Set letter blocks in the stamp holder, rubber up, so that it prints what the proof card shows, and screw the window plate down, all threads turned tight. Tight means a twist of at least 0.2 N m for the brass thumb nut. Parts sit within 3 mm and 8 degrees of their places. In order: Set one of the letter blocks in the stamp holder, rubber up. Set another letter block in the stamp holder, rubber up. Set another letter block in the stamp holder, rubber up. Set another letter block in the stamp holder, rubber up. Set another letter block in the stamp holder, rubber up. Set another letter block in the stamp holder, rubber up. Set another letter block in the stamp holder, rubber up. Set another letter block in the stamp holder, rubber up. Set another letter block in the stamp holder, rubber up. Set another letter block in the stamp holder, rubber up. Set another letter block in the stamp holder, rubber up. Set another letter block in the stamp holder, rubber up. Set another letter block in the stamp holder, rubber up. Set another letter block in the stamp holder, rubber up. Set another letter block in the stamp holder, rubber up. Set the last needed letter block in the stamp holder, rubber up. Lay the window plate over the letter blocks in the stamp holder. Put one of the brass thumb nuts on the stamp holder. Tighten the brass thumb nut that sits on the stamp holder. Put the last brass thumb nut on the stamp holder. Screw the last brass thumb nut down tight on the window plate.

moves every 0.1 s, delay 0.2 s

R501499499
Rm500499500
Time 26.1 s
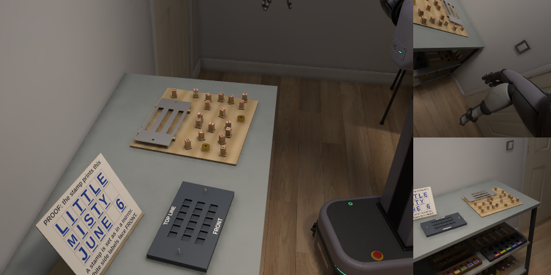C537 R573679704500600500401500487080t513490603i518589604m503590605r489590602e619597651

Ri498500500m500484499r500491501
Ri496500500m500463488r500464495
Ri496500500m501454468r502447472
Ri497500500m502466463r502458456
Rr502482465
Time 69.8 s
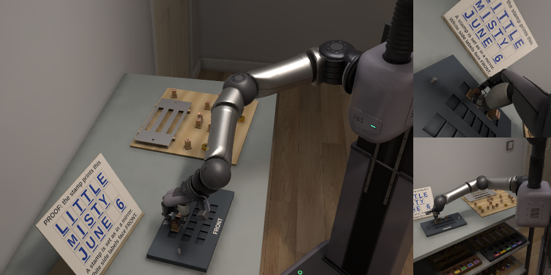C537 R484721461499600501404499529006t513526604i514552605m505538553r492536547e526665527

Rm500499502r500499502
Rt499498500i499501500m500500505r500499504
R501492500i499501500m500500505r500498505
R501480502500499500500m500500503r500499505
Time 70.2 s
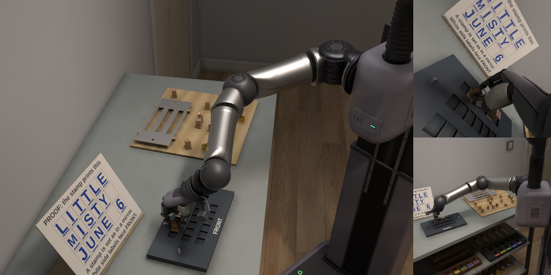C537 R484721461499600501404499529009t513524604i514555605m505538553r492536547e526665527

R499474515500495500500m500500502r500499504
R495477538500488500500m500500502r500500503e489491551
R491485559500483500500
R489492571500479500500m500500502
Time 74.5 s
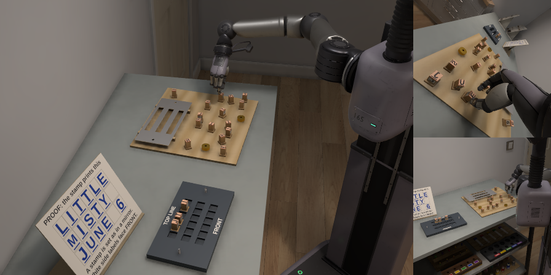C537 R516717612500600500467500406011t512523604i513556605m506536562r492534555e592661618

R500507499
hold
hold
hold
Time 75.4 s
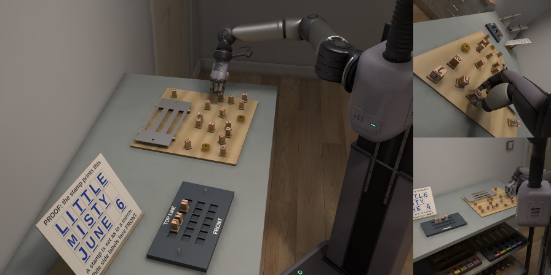C537 R516721613500600500467500406006t513525604i513553606m506536562r492534555e591663618

Rt501507498i501492497m500500499r500500499
Rt501513496i502488495m500500497r500500497
Rt501514495i502487495
R500497498t501515495m500500497r500500498
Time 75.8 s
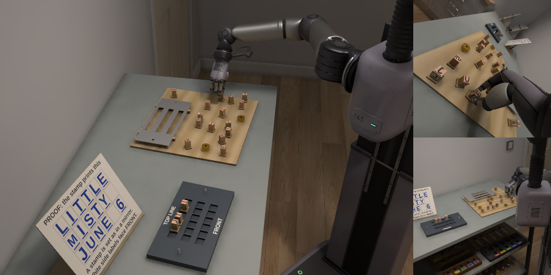C537 R516721613500600500467500406004t513527604i513550605m506536562r492534555e591663618

R500486498m500500497r500500498e503500500
R500474495i502487495r500500498
R499469479m500500497r500500498
R497471459
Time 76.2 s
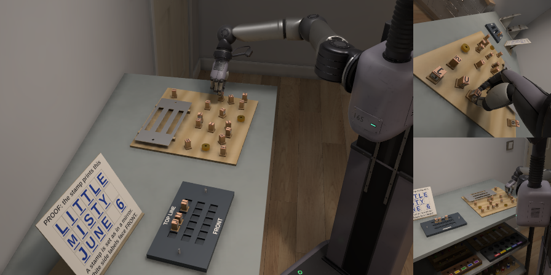C537 R516720612500600500467500406003t512527604i513550605m506536558r492534552e591663618

R495481440t502514495m500500497r500501498
R494491430500499500500
R493497425
R493499423m500501499r500501498
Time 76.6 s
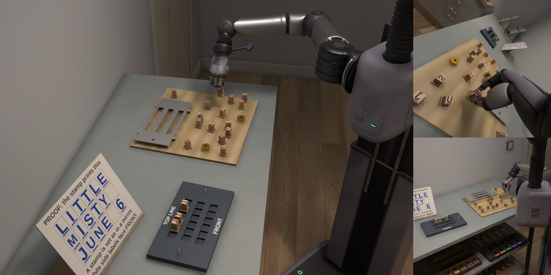C537 R515710598500600501467501406003t512528604i513550605m506537555r492534549e593659618

R494500423499499500500
R494500423
R494500424e462497495
R494499424e457498492
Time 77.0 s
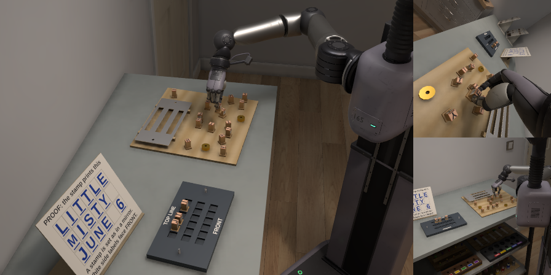C537 R512710571500600501468501405003t512528604i513550605m506537553r492536547e584656618

R494499424499499500500
R494499423
R494499423500499501500
R494499423500499501500
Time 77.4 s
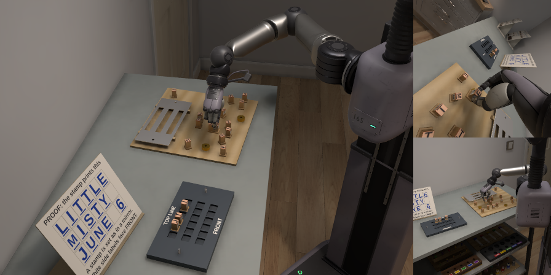C537 R510710544501600500469501405003t512528604i513550605m506538553r492536547e567655613

R494499424
R494499424
R494499424499499500500
R495499424
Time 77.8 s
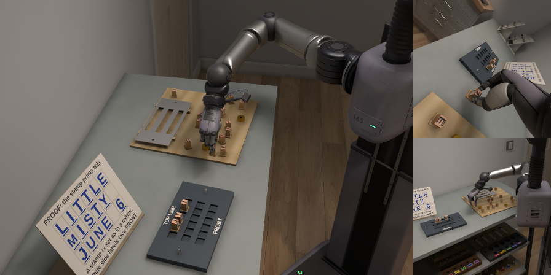C537 R508710516500600501470501404003t512528604i513550605m506538553r492536547e546656600

R495500424
R495500424
R495499426500499501500
R495500430
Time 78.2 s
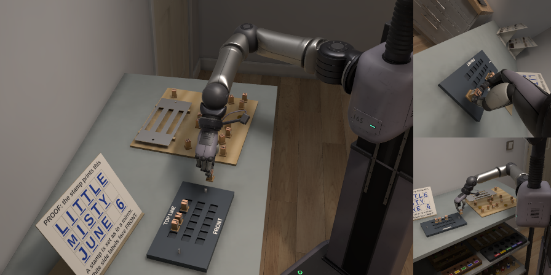C537 R506710492501600500471500404003t512528604i513550605m506538553r492536547e533657585

R496506442e485505445
R497512457e492509459
R498516476
R499516490
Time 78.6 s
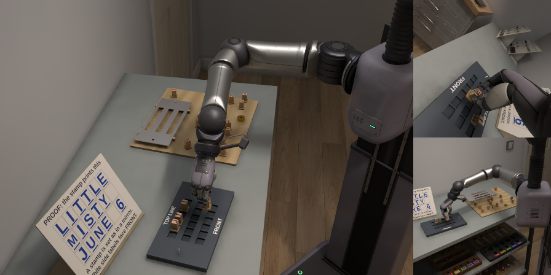C537 R504710467500600501472501404003t512528604i513550605m506538553r492536547e524658562

R501512498
R501506500
hold
R501500500
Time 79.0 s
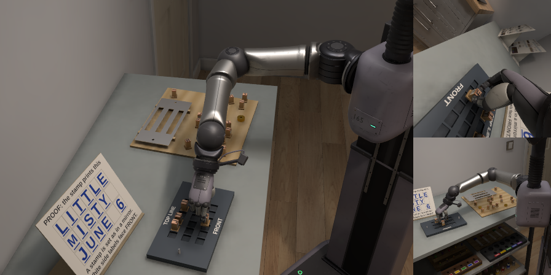C537 R503716461500600500472501404003t512528604i513550605m506538553r492536547e523660556

hold
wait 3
R502499501
R503499501
Rt503514496m500500499r500501500
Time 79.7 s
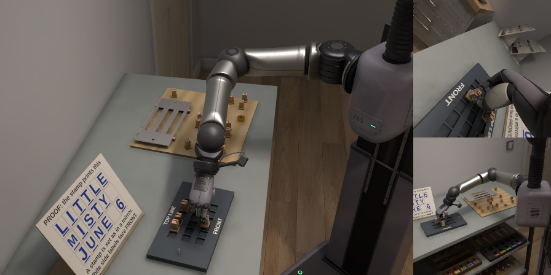C537 R503717461500600500472500404003t512528604i513550605m506538553r492536547e523661556

hold
R501499500
hold
hold
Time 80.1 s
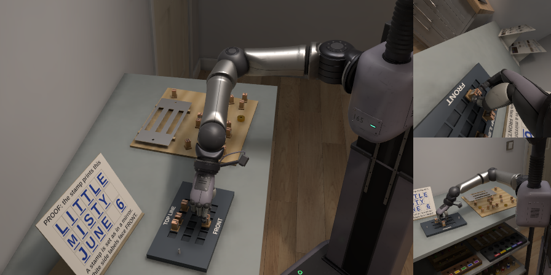C537 R503717461500600500472500404003t513528604i513550605m506538553r492536547e523661556

R500501500499501500500
R500504500498502500500
R500506500
R501507500
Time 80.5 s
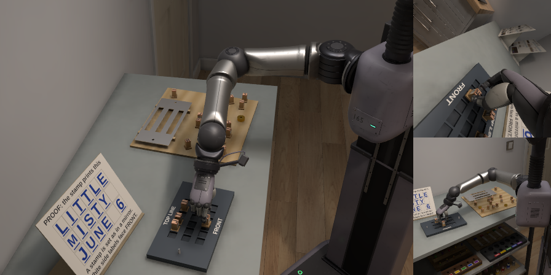C537 R503717461500600500472500404003t514528604i513550605m506538552r492537547e523661556

R501507500
R501507500
R501505500
hold
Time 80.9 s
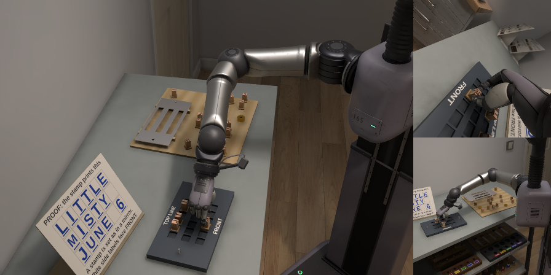C537 R503720461500600498471498404003t514528604i513550605m506538552r492537547e523662556

R501502499
R501500499
hold
hold
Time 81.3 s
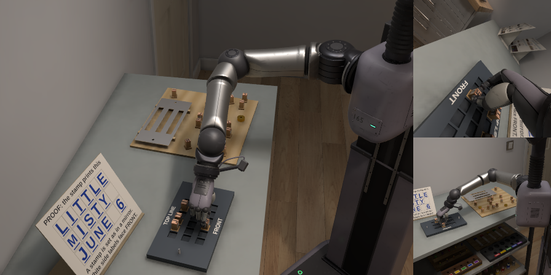C537 R503721461500600499471499404003t514528604i513550605m506538552r492537547e523662556

hold
hold
R501500499t501514495
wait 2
Rt500507498i501493498
